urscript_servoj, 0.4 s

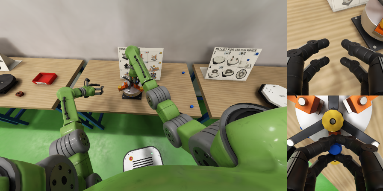R joints -14 33 44 32 54 -140 114, 628 -61 166, 0 0 -100, 70 -71 0, 0, tips 19 -3 145, 18 7 146, -18 4 146, -18 -5 147. L joints 20 -16 96 10 67 -77 43, 641 229 142, 61 -46 -64, -60 -80 0, 19, tips 18 18 147, 18 -18 147, -18 -18 147, -18 18 146. Torso joints 762. Base. Camera 104 -14 747, 55 -12 -83, -21 -98 0
servoj([-0.2445, 0.5674, 0.7729, 0.5644, 0.9491, -2.4517, 1.9834]) # right
rq_move(255) # right
set_thumb([0.019, -0.003, 0.145]) # right
set_index([0.018, 0.007, 0.146]) # right
set_middle([-0.018, 0.004, 0.146]) # right
set_ring([-0.018, -0.005, 0.147]) # right
servoj([0.3505, -0.2775, 1.6731, 0.1661, 1.1703, -1.3376, 0.7588]) # left
rq_move(216) # left
set_thumb([0.018, 0.018, 0.147]) # left
set_index([0.018, -0.018, 0.147]) # left
set_middle([-0.018, -0.018, 0.147]) # left
set_ring([-0.018, 0.018, 0.146]) # left
set_torso([0.762])
set_base([0.000, 0.000, 0.0000])

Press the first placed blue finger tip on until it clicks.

servoj([-0.2443, 0.5673, 0.7737, 0.5633, 0.9490, -2.4510, 1.9828]) # right
rq_move(219) # right
set_thumb([0.019, -0.017, 0.147]) # right
set_index([0.018, 0.017, 0.147]) # right
set_middle([-0.018, 0.016, 0.147]) # right
set_ring([-0.018, -0.017, 0.147]) # right
servoj([0.3501, -0.2767, 1.6722, 0.1658, 1.1700, -1.3371, 0.7586]) # left
rq_move(215) # left
set_middle([-0.018, -0.018, 0.146]) # left
set_base([0.000, 0.000, -0.0001])
